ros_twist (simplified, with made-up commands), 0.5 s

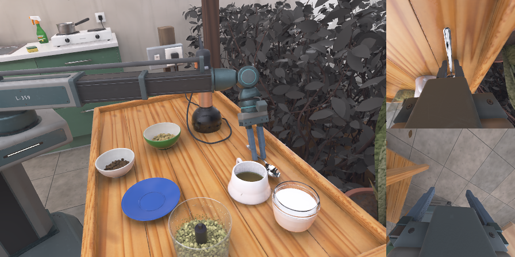R 793 -170 -7, 0 0 -100, 0 -100 0, 80. L 659 674 14, 37 -19 -91, 46 89 0, 17. Camera 1007 131 475, -67 56 -49, 67 73 -8

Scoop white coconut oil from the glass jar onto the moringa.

right_twist: {linear: {x: 0.000, y: -0.001, z: 0.000}, angular: {x: 0.00, y: 0.00, z: 0.00}}
right_gripper: {position: 0.080}
left_twist: {linear: {x: 0.001, y: -0.001, z: 0.000}, angular: {x: 0.00, y: 0.00, z: 0.00}}
left_gripper: {position: 0.000}
